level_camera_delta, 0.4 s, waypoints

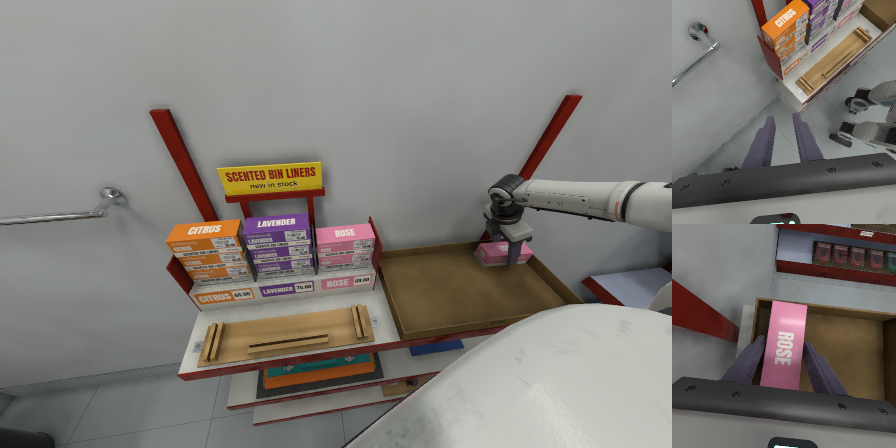R 525 526 468, 44 90 4, 10 0 -100, 64. L -449 208 98, 18 91 38, 90 0 -44, 30. Base. Head -30 41. Camera 563, 0 66 75, 100 0 0

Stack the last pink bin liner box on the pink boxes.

R500500500500499500484 B500500500 E501500
